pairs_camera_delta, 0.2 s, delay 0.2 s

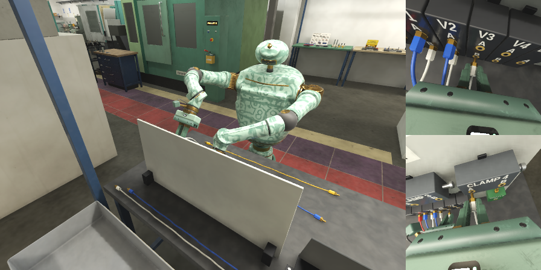R -105 20 862, -38 93 -4, -80 -30 52, 15. L 13 208 875, -37 93 -5, -80 -29 52, 15. Base. Camera 701, -1 -86 -52

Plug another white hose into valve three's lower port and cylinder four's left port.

R: position x=-7 y=+4 z=-8 rotation rx=-0.1 ry=+0.0 rz=+0.0 grip=-15 | L: position x=-7 y=+4 z=-8 rotation rx=-0.1 ry=+0.0 rz=+0.1 grip=-15 | base forward=+0 left=+0 turn_left=+0.0
